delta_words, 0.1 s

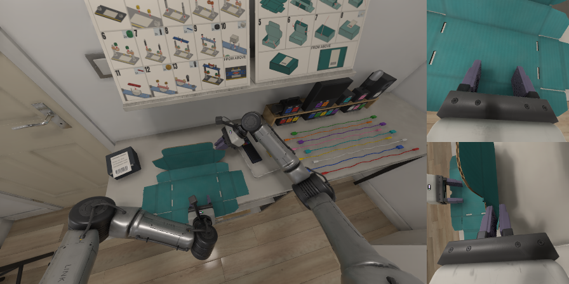R 27 511 348, -69 69 -21, -24 5 97, 10. L -56 646 151, -15 56 81, 98 0 18, 60. Base. Head -14 54. Camera 671, 0 81 59, 100 0 0

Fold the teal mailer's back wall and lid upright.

R left 6 down 12 away 33 tipnear 8 cw 3 tipright 2 open 40 L left 1 down 9 near 2 tipnear 1 B500500500
